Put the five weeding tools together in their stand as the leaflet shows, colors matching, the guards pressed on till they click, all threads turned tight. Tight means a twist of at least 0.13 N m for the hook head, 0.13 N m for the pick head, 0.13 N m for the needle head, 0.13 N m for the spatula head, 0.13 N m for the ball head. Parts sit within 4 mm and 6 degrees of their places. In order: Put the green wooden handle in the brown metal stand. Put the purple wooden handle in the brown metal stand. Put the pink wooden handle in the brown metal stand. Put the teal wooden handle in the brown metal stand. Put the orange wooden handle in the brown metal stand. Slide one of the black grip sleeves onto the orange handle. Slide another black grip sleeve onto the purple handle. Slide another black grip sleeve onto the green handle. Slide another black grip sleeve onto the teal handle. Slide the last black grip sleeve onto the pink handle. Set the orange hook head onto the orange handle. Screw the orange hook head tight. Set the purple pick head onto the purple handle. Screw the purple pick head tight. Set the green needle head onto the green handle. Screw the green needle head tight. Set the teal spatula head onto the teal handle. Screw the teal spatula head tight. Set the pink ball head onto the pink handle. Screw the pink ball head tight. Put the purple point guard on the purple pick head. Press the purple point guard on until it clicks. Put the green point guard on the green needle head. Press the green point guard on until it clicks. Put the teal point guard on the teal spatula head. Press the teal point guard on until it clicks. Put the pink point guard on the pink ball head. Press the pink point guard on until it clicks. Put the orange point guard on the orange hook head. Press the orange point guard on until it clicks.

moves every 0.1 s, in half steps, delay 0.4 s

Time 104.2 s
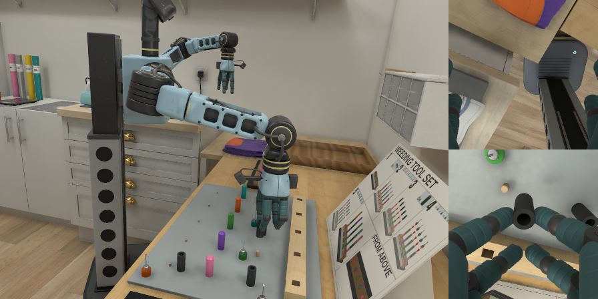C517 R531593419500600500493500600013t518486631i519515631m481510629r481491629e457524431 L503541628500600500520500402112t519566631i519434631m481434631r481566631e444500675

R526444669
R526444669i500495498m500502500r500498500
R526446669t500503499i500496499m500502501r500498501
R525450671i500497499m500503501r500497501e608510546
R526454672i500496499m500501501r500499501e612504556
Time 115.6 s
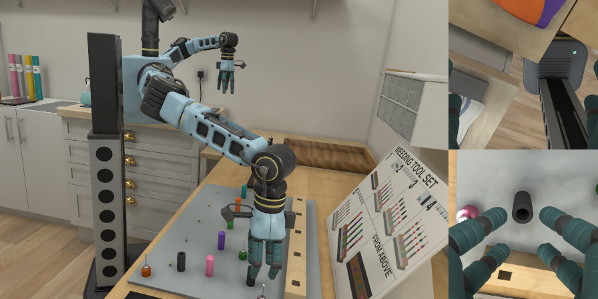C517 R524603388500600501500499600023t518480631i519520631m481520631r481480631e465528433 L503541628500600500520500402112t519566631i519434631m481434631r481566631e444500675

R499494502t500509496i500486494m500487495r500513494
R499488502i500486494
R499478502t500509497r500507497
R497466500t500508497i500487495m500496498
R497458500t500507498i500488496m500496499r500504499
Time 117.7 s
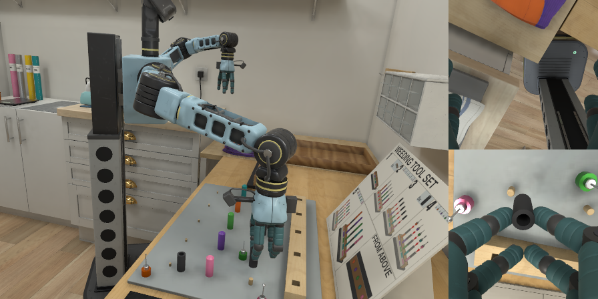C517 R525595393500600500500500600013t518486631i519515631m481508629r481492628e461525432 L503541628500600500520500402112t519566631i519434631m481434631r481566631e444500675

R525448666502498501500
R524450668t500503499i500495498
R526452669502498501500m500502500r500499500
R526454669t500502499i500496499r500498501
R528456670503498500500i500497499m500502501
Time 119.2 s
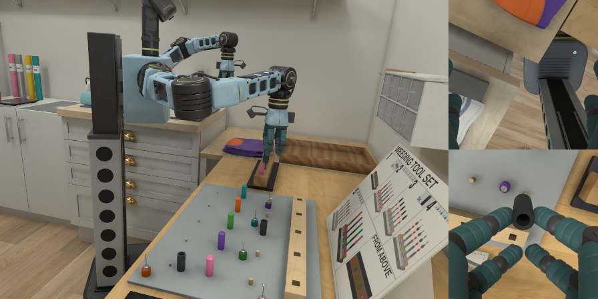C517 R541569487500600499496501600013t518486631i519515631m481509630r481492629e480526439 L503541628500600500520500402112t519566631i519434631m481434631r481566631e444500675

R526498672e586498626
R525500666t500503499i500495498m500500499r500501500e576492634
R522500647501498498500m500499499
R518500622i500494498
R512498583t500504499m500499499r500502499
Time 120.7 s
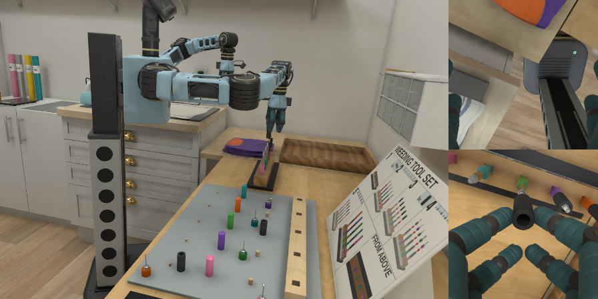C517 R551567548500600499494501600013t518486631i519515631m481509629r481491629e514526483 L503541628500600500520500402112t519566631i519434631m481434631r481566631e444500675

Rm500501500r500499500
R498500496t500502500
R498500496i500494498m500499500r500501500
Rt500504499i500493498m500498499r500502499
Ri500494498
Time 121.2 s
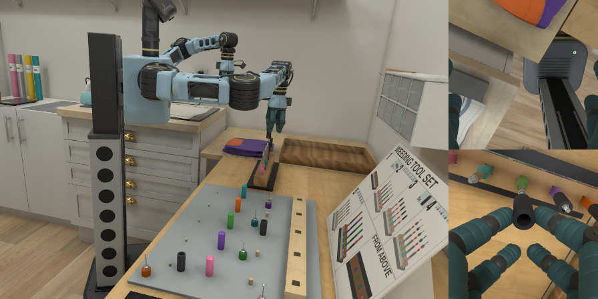C517 R551567548500600499494501600013t518486631i519515631m481511630r481490630e514526483 L503541628500600500520500402112t519566631i519434631m481434631r481566631e444500675

Rt500503499i500496499m500501500r500499500
Ri500497499
R498504499t500502499m500503501r500498501
R498516499i500497499r500498501
R498526499
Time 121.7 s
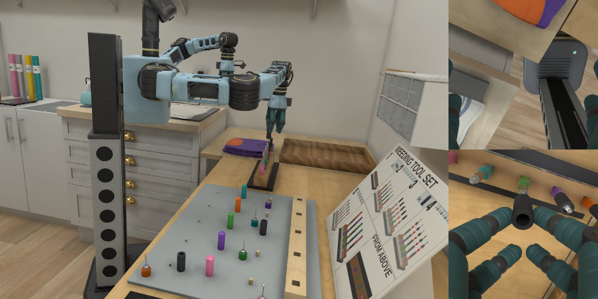C517 R551567548500600499494501600013t518485631i519514631m481510630r481491629e514526483 L503541628500600500520500402112t519566631i519434631m481434631r481566631e444500675

R498530499t500503499i500496498m500499500r500501500
R498528499503500500500i500494498m500498499r500502499
R497524498t500504499m500497499
R497522498r500502499
R498520499i500494498
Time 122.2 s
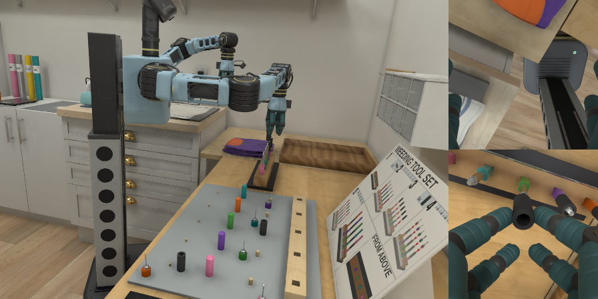C517 R551570548500600499494501600014t518485631i519515631m481513630r481489630e514527483 L503541628500600500520500402112t519566631i519434631m481434631r481566631e444500675

R498516499
Rt500503499i500495498
Rm500501500r500499500
hold
R498500499i500496499
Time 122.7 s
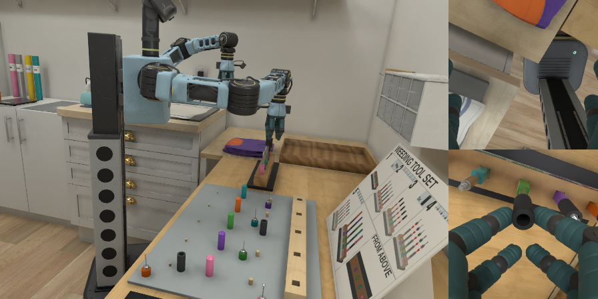C517 R551575547500600500494500600013t518486631i519515631m481510630r481491629e513530482 L503541628500600500520500402112t519566631i519434631m481434631r481566631e444500675

Ri500495498
Ri500494498m500499500r500501500
R498506499
R498520499t500504499
R498532499
R498540499t500503499
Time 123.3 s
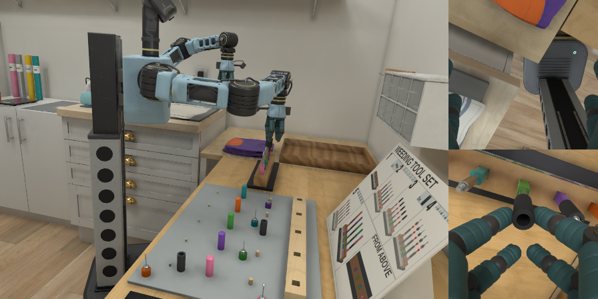C517 R551576547500600500494500600013t518486631i519515631m481511630r481490629e513530481 L503541628500600500520500402112t519566631i519434631m481434631r481566631e444500675

R498538499i500495498m500501500r500499500
R497532498i500496499m500502501r500498501
R498520499t500501499i500498499m500501500r500499500
Rt500501500i500499500m500499500r500501500
R498502499t500498500i500502500m500501500r500499500
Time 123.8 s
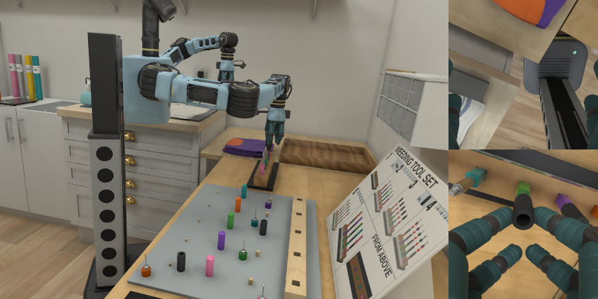C517 R552580548500600500494500600013t518486631i519515631m481510629r481491629e513532481 L503541628500600500520500402112t519566631i519434631m481434631r481566631e444500675

Rt500496500i500504500m500504500r500496500
Rt500491500i500509500m500510501r500489501
Rt500493500i500507500m500510501r500489501
Rt500496500i500504500m500508501
Rr500495501
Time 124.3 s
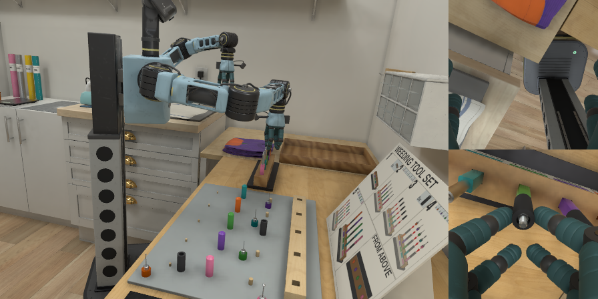C517 R552584547500600500494500600015t518485631i519516631m481510630r481490630e513534481 L503541628500600500520500402112t519566631i519434631m481434631r481566631e444500675

hold
Rm500502500
Rr500499500
R495482496
R494452491
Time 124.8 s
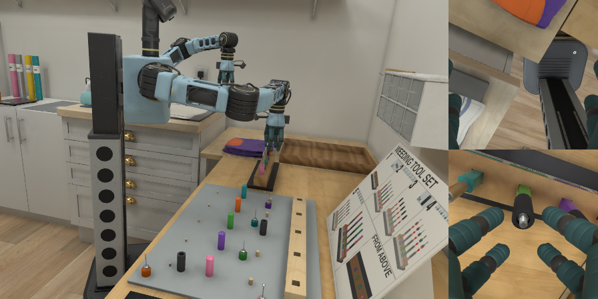C517 R552584548500600500494500600030t518477631i519523631m481522631r481478631e513534481 L503541628500600500520500402112t519566631i519434631m481434631r481566631e444500675

R487428466e496468475
R475422428e481464437
R463436387
R453454357499502502500
R446476343499502502500
R444492339
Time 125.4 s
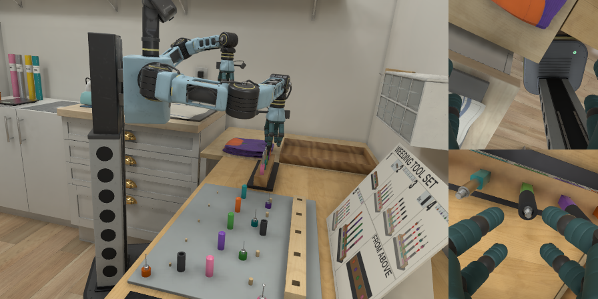C517 R551577545500600500494500600030t518477631i519523631m481523631r481477631e513532480 L503541628500600500520500402112t519566631i519434631m481434631r481566631e444500675

R439504338499502502500
R439510338
R437514338
R435516340498502503500
R433518340
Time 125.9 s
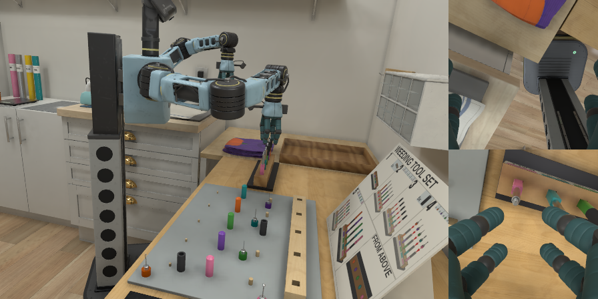C517 R542570518501600501494499600030t518477631i519523631m481523631r481477631e502528457 L503541628500600500520500402112t519566631i519434631m481434631r481566631e444500675

R433520340
R431524342499504502500
R430526344e355476469
R427526344e357478483
R428528347497502500500e370482495
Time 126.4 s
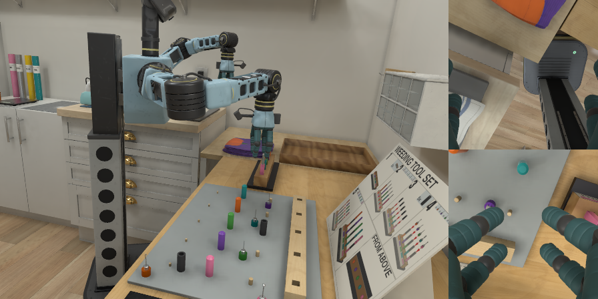C517 R530573487500600501495499600030t518477631i519523631m481523631r481477631e476527437 L503541628500600500520500402112t519566631i519434631m481434631r481566631e444500675

R426530346e380480505
R427532349497502500500e396484511
R424534349e402486516
R423536351e418492518
R422538352497504500500
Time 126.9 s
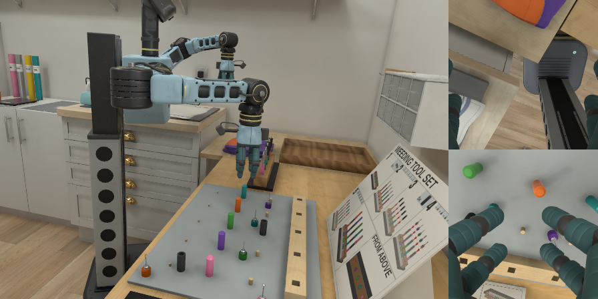C517 R517579456500600501497499600030t518477631i519523631m481523631r481477631e447522430 L503541628500600500520500402112t519566631i519434631m481434631r481566631e444500675

R422538352
R420540354
R421542357
R426540367497502500500
R434534386
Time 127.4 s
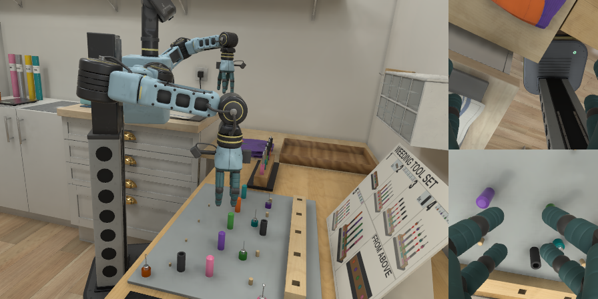C517 R503586427500600501498499600030t518477631i519523631m481523631r481477631e429519433 L503541628500600500520500402112t519566631i519434631m481434631r481566631e444500675

R449526414
R467518444
R481510469
hold
hold
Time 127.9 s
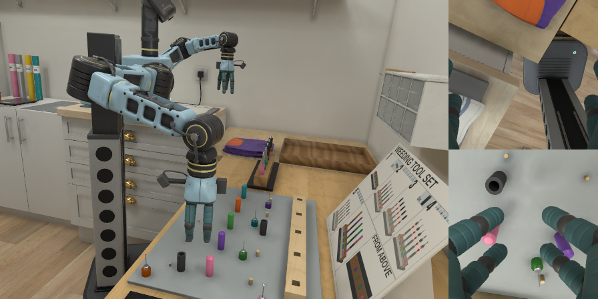C517 R489594401500600501500499600030t518477631i519523631m481523631r481477631e423519435 L503541628500600500520500402112t519566631i519434631m481434631r481566631e444500675

hold
hold
hold
hold
R500498503
R499498504
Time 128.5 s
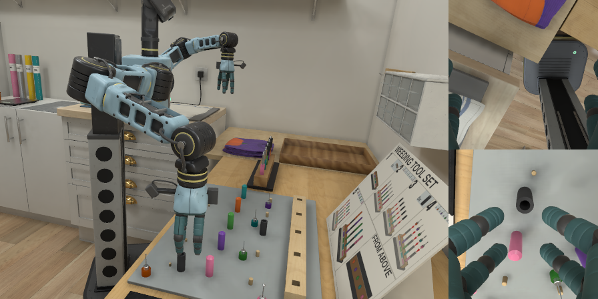C517 R486596395500600500500500600030t518477631i519523631m481523631r481477631e423520435 L503541628500600500520500402112t519566631i519434631m481434631r481566631e444500675

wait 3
R499514502
R500532503501500498500e504512498
R500544503e508516496
R499544502t500506500i500494500m500495500r500505500e508516496
R499534502e508514496
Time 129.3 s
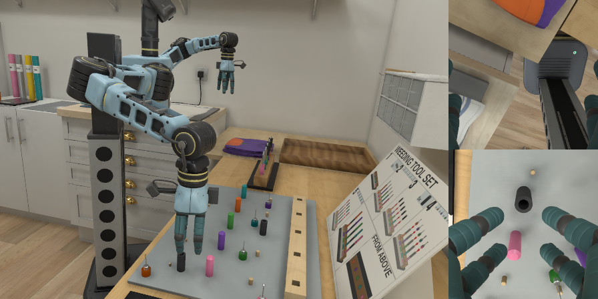C517 R486595396500600499500501600030t518477631i519523631m481523631r481477631e423520435 L503541628500600500520500402112t519566631i519434631m481434631r481566631e444500675

R498522503t500506500i500494500m500495500r500505500
R498512503t500505500i500494500m500495500r500505500
Rt500504500m500495500r500505500
Rt500502499i500497499m500498499r500502499
Rt500506497i500492496m500493497r500507497
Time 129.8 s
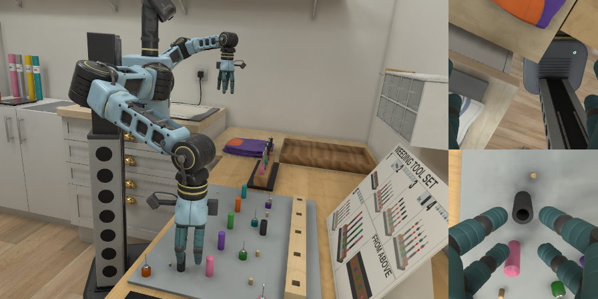C517 R486603396500600500500500600022t518481631i519519631m481520631r481480631e425522434 L503541628500600500520500402112t519566631i519434631m481434631r481566631e444500675

R497496500t500509496i500486494m500489495r500511495
R497490500t500509496i500485494m500489495r500512495
R497478500t500509497i500485494m500492497
R499466502t500510497i500484494m500494498r500506498
R499458502
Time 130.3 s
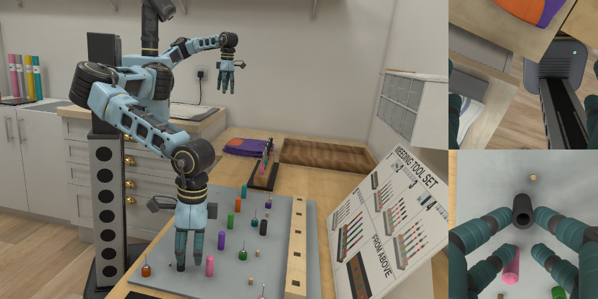C517 R486604396500600500500500600014t518485631i519515631m481514630r481486630e425523434 L503541628500600500520500402112t519566631i519434631m481434631r481566631e444500675

R499456502m500495498
R497468500t500508497i500486495m500497499r500504499
Rt500507497i500488495m500498499r500502499
R499492502t500506498i500489496m500499500r500501500
Rt500505498i500490496m500501500r500499500
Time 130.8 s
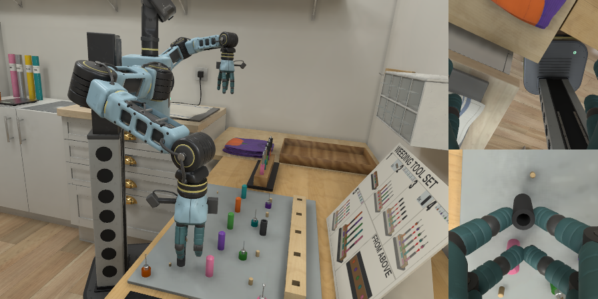C517 R486600396500600500500500600012t518486631i519514631m481506627r481494627e424522434 L503541628500600500520500402112t519566631i519434631m481434631r481566631e444500675

Ri500491496
Ri500492497m500501500r500499500
R501496506i500491497
R512488528t500506498i500489496m500498500r500502499
R528476557t500507498r500503499
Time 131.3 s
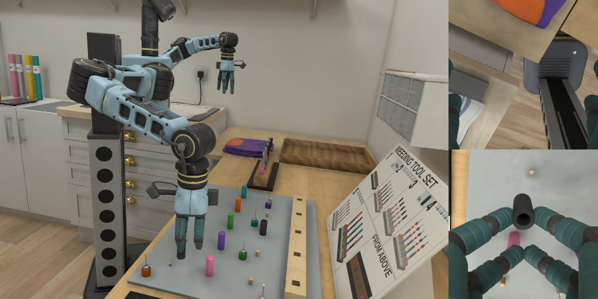C517 R486596396500600500500500600012t518486631i519514631m481507628r481493628e423521435 L503541628500600500520500402112t519566631i519434631m481434631r481566631e444500675

R548462594i500488495m500497499
R561452620500498500500m500498499r500502499
R570446639t500506498i500490496m500499500r500501500
R572444646i500491497m500501500r500499500e529496491
R573446651502498501500t500505498e542506486
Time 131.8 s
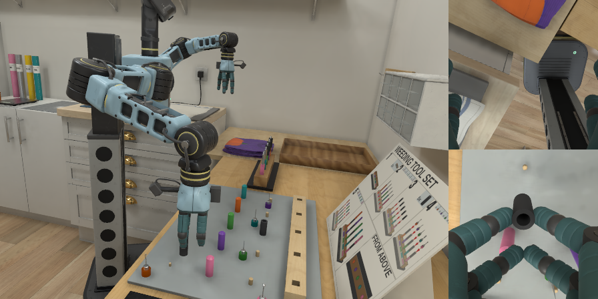C517 R488595399500600500500500600012t518486631i519514631m481508628r481493628e423520435 L503541628500600500520500402112t519566631i519434631m481434631r481566631e444500675

R572450653i500492497m500501500r500499500
R571452655503496500500
R571454655i500491497
R570456656t500506498i500490497m500499500r500501500
R571458658503498500500i500490496m500498499r500502499
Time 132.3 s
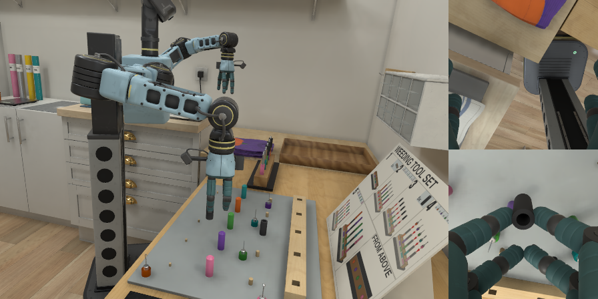C517 R501585424500600499499501600012t518486631i519514631m481508628r481493628e426518434 L503541628500600500520500402112t519566631i519434631m481434631r481566631e444500675

R570460659
R569462661
R566466661501498498500
R566468661501496498500
R565470663e661526557
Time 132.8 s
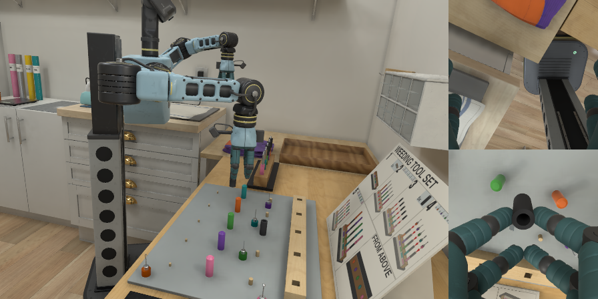C517 R516577454500600499497501600012t518486631i519514631m481508628r481493628e443520431 L503541628500600500520500402112t519566631i519434631m481434631r481566631e444500675

R565472663e658520575
R562478663e651514592
R562484663501498498500e638510602
R559490664e626508616
R557494660501496498500e611500622
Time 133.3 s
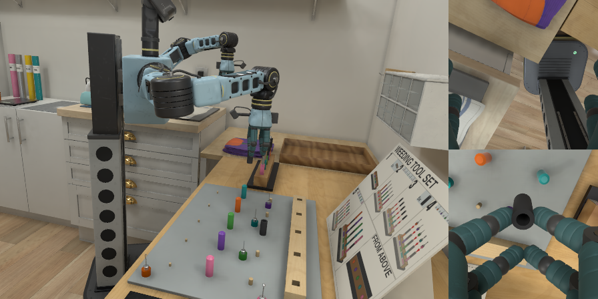C517 R529570485500600499496501600012t518486631i519514631m481508628r481493628e473526435 L503541628500600500520500402112t519566631i519434631m481434631r481566631e444500675

R549496641e589498616
R541498618
R528498582
R515500551
R508500523
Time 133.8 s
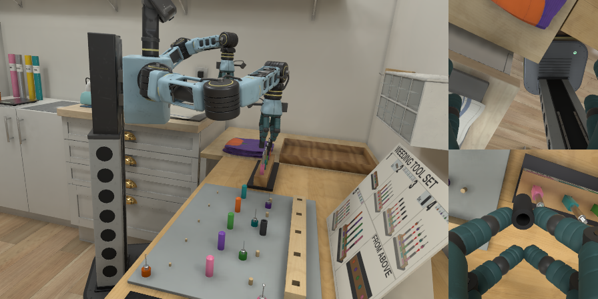C517 R542567517499600499494501600012t518486631i519514631m481508628r481493628e500528455 L503541628500600500520500402112t519566631i519434631m481434631r481566631e444500675

hold
hold
hold
hold
hold
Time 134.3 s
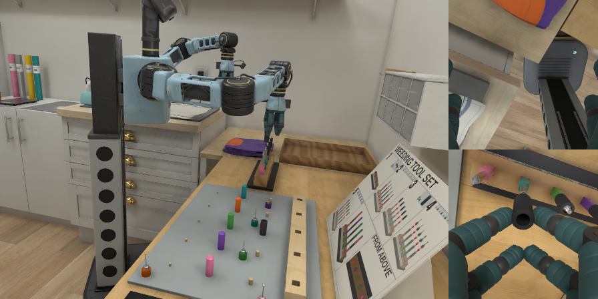C517 R548567534500600500493500600012t518486631i519514631m481508628r481493628e509528470 L503541628500600500520500402112t519566631i519434631m481434631r481566631e444500675

hold
R498500496
hold
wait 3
R497510498
R498522496
